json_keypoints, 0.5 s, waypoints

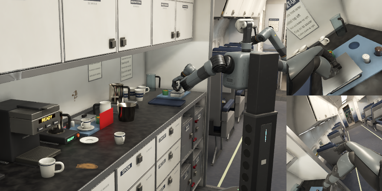R 371 -298 462, 81 43 -40, 46 -89 -2, 96, tips 17 -13 122, 29 106 123, 6 107 125, -18 107 121. L 694 98 69, 11 -8 -99, -82 -57 -5, 7, tips 17 -34 123, 25 -58 125, 6 -58 125, -14 -43 56. Base. Camera -1722 1887 664, 84 -50 -21, -51 -86 0
{"right": {"points": [274.0, -349.6, 510.4, 344.7, -246.7, 463.9, 397.8, -349.8, 461.0], "thumb": [16.8, -12.7, 121.9], "index": [29.1, 106.0, 123.5], "middle": [5.6, 107.0, 124.6], "ring": [-18.0, 106.8, 121.1]}, "left": {"points": [680.1, 108.1, 187.5, 682.6, 90.6, 68.0, 704.9, 106.2, 69.3], "thumb": [17.2, -34.2, 123.2], "index": [24.5, -58.3, 124.6], "middle": [5.6, -57.5, 124.8], "ring": [-13.6, -43.0, 56.3]}, "base": [0.0, 0.0, 0.000]}

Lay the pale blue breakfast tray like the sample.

{"right": {"points": [274.0, -349.4, 510.4, 344.7, -246.4, 463.9, 397.8, -349.5, 461.1]}, "left": {"points": [680.2, 108.1, 178.6, 685.8, 92.6, 59.3, 702.1, 104.1, 60.3], "thumb": [23.5, -72.3, 103.1], "index": [22.5, -37.6, 115.6], "middle": [5.6, -37.1, 113.6], "ring": [-13.5, -43.0, 56.2]}, "base": [-0.2, 0.0, 0.000]}
